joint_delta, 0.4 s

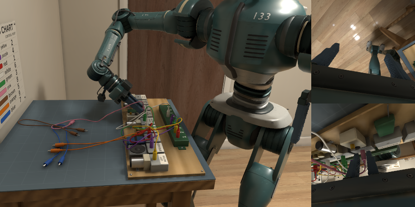R joints 78 82 -111 111 -52 74 -117, 235 -283 55, -47 61 -64, -79 -61 -1, 17. L joints 99 74 -86 117 -82 100 -137, 379 334 227, 0 0 -100, 0 -100 0, 110. Torso joints 389. Base. Camera 862 368 444, -68 -63 -37, -69 72 5

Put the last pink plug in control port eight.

R523511525473515560498500 B500500500
